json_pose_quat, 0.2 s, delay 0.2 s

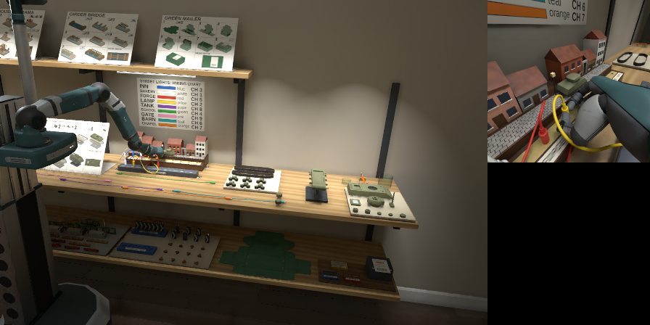R 343 653 51, -24 64 -73, 92 38 3, 1, tips 19 34 107, 18 56 108, 7 45 63. Base. Camera 1144 -1372 822, -12 93 -35, 99 15 4
{"arm": {"position": [0.343, 0.653, 0.051], "rotation": [0.296, -0.513, -0.777, -0.215], "gripper": 0.001, "thumb": [0.019, 0.034, 0.107], "index": [0.018, 0.056, 0.108], "middle": [0.007, 0.045, 0.063]}, "base": [0.000, 0.000, 0.000]}

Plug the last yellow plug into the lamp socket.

{"arm": {"position": [0.342, 0.653, 0.042], "rotation": [0.296, -0.513, -0.777, -0.211], "gripper": 0.000, "thumb": [0.020, 0.054, 0.095], "index": [0.023, 0.039, 0.096]}, "base": [0.000, 0.000, 0.001]}
